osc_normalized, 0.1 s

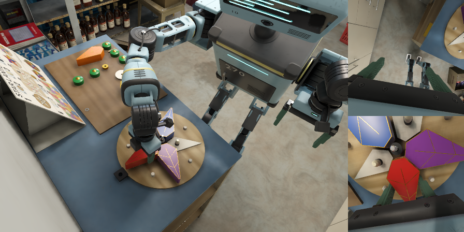R 631 -116 43, 1 -1 -100, 21 98 -1, 58. L 377 251 238, 0 0 -100, 0 -100 0, 110. Base. Camera 934 151 784, -53 -30 -79, -59 80 9

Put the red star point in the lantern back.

[-0.002, -0.002, -0.014, 0.000, 0.000, 0.000, 0.12, 0.000, 0.000, 0.000, 0.000, 0.000, 0.000, -1.00, 0.000, 0.000, 0.000]
